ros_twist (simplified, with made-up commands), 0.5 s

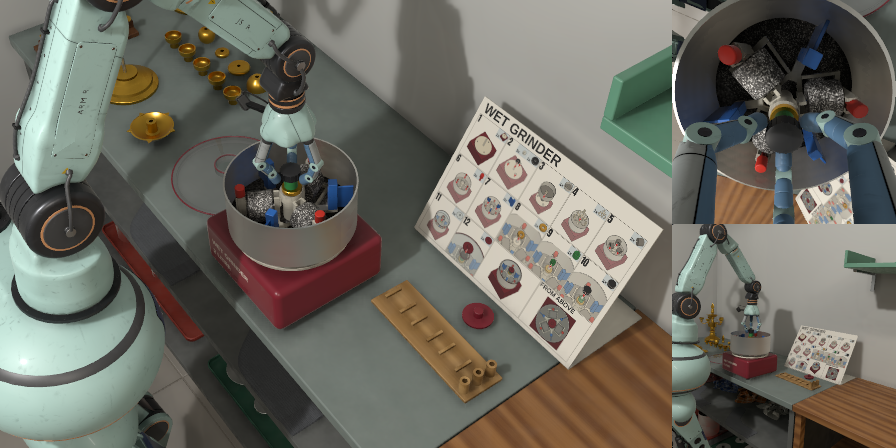R 390 -20 253, 0 0 -100, 99 -15 0, 38, tips 0 -28 146, 24 14 146, -23 13 147. Base. Camera -258 -1009 1365, 41 55 -73, 80 -60 0

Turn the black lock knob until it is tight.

twist: {linear: {x: 0.000, y: 0.001, z: 0.000}, angular: {x: 0.01, y: 0.01, z: 2.03}}
gripper: {position: 0.039}
thumb: {thumb_x: 0.000, thumb_y: 0.000, thumb_z: 0.000}
index: {index_x: 0.000, index_y: 0.000, index_z: 0.000}
middle: {middle_x: 0.000, middle_y: 0.000, middle_z: 0.000}
cmd_vel: {linear: {x: 0.000, y: 0.000}, angular: {z: 0.000}}
